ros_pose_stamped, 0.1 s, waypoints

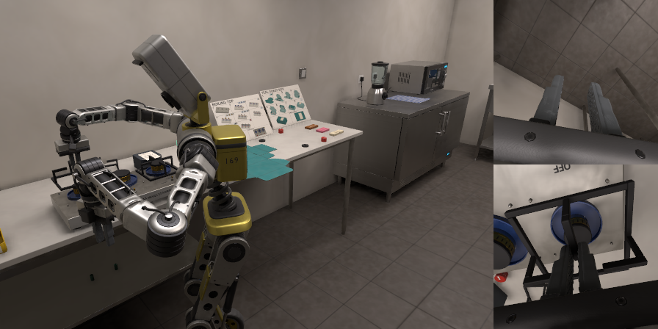R 523 -202 203, 10 -18 -98, 87 49 0, 8. L 332 300 163, 0 0 -100, -77 63 0, 30. Base. Camera 83 1168 702, -17 -91 -37, -98 19 -3
right_pose: {position: {x: 0.5232, y: -0.2022, z: 0.2030}, orientation: {x: 0.503, y: 0.858, z: -0.054, w: 0.090}}
right_gripper: {position: 0.0078}
left_pose: {position: {x: 0.3319, y: 0.2996, z: 0.1628}, orientation: {x: -0.429, y: 0.903, z: 0.000, w: 0.000}}
left_gripper: {position: 0.0300}
base: {forward: 0.0000, left: 0.0000, turn_left: 0.000}

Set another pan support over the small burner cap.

right_pose: {position: {x: 0.5226, y: -0.2025, z: 0.2050}, orientation: {x: 0.507, y: 0.855, z: -0.055, w: 0.091}}
right_gripper: {position: 0.0000}
left_pose: {position: {x: 0.3316, y: 0.2998, z: 0.1629}, orientation: {x: -0.426, y: 0.905, z: -0.002, w: 0.001}}
base: {forward: 0.0003, left: -0.0001, turn_left: 0.000}
